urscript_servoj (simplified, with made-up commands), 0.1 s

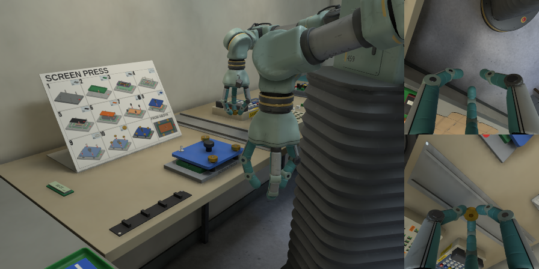R joints 68 65 -76 130 -136 111 -114, 365 -300 902, 0 1 -100, 78 -63 0, 21, tips 0 -19 147, 16 9 146, -16 9 146. L joints 109 51 -124 112 -109 80 -130, 452 290 922, 0 1 -100, -96 -29 0, 36, tips 0 26 146, 23 -13 147, -23 -13 147. Torso joints 375. Base. Camera 675 832 1229, -16 -93 -34, -99 16 0
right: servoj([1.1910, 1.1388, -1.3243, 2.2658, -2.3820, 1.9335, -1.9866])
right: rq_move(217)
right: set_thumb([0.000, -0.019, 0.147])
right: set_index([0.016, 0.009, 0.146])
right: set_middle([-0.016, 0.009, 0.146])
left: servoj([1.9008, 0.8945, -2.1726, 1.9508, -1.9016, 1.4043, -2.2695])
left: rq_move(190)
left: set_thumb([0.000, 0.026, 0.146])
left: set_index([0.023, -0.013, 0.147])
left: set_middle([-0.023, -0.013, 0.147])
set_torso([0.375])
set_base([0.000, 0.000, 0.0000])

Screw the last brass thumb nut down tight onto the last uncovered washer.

right: servoj([1.2774, 0.9278, -1.3861, 2.1061, -2.3953, 1.9601, -2.1613])
right: rq_move(244)
right: set_thumb([0.000, -0.007, 0.142])
right: set_index([0.004, 0.001, 0.140])
right: set_middle([-0.003, 0.000, 0.139])
left: servoj([1.9013, 0.8958, -2.1726, 1.9524, -1.9019, 1.4041, -2.2689])
left: rq_move(189)
left: set_thumb([0.000, 0.027, 0.146])
left: set_index([0.023, -0.014, 0.147])
left: set_middle([-0.023, -0.013, 0.146])
set_base([0.000, 0.000, -0.0001])
